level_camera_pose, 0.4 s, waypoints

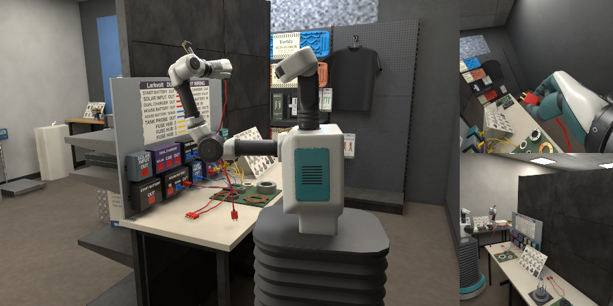R -20 -16 1397, 15 42 89, 94 -35 1, 12, tips 19 27 124, 16 63 125, 7 45 62, -10 44 55, -22 42 50. Base. Camera 1453, 0 21 98, 100 2 0
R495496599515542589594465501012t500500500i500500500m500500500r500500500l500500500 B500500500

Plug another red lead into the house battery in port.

R491509622516542589590457504000t500523493i503479492m500500501r501499500l500500501
